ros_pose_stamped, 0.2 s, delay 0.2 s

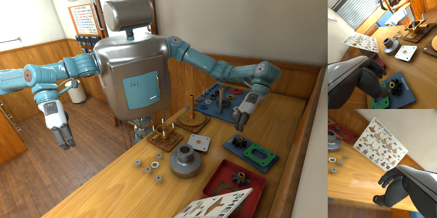R 438 -360 1043, 0 0 -100, 100 -1 0, 33, tips 15 23 125, 24 71 125, 7 71 125. L 594 258 945, 0 -5 -100, -35 93 -4, 36, tips 15 -21 124, 24 -72 126, 6 -73 125. Base. Camera 959 -231 1397, -78 33 -54, 44 89 -9
right_pose: {position: {x: 0.4376, y: -0.3597, z: 1.0429}, orientation: {x: -0.709, y: -0.705, z: 0.002, w: 0.000}}
right_gripper: {position: 0.0331}
right_thumb: {thumb_x: 0.0148, thumb_y: 0.0228, thumb_z: 0.1245}
right_index: {index_x: 0.0237, index_y: 0.0710, index_z: 0.1251}
right_middle: {middle_x: 0.0068, middle_y: 0.0709, middle_z: 0.1252}
left_pose: {position: {x: 0.5936, y: 0.2584, z: 0.9445}, orientation: {x: 0.180, y: -0.983, z: 0.023, w: 0.002}}
left_gripper: {position: 0.0364}
left_thumb: {thumb_x: 0.0153, thumb_y: -0.0211, thumb_z: 0.1245}
left_index: {index_x: 0.0239, index_y: -0.0719, index_z: 0.1257}
left_middle: {middle_x: 0.0059, middle_y: -0.0730, middle_z: 0.1254}
base: {forward: 0.0000, left: 0.0000, turn_left: 0.000}

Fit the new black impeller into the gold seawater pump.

right_pose: {position: {x: 0.4373, y: -0.3598, z: 1.0430}, orientation: {x: -0.709, y: -0.705, z: 0.002, w: 0.001}}
right_gripper: {position: 0.0335}
right_thumb: {thumb_x: 0.0149, thumb_y: 0.0228, thumb_z: 0.1246}
right_index: {index_x: 0.0237, index_y: 0.0711, index_z: 0.1251}
right_middle: {middle_x: 0.0068, middle_y: 0.0710, middle_z: 0.1252}
left_pose: {position: {x: 0.6096, y: 0.2493, z: 0.9266}, orientation: {x: 0.116, y: -0.993, z: 0.025, w: 0.000}}
left_gripper: {position: 0.0339}
left_thumb: {thumb_x: 0.0153, thumb_y: -0.0218, thumb_z: 0.1245}
left_index: {index_x: 0.0237, index_y: -0.0713, index_z: 0.1255}
left_middle: {middle_x: 0.0069, middle_y: -0.0709, middle_z: 0.1254}
base: {forward: 0.0001, left: -0.0002, turn_left: 0.000}
